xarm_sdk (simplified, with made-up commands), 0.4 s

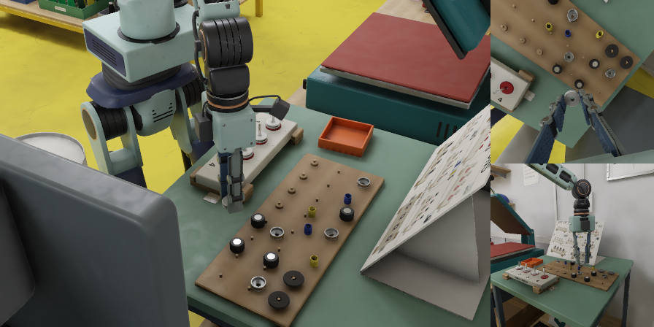R 592 -186 121, 1 -1 -100, 94 -34 1, 29. Base. Camera 1208 -640 771, -62 49 -61, 63 78 -1
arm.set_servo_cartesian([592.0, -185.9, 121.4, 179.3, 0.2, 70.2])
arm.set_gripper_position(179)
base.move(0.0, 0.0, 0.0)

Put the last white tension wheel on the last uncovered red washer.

arm.set_servo_cartesian([518.9, -121.3, 121.6, 179.9, 0.2, 70.2])
arm.set_gripper_position(150)
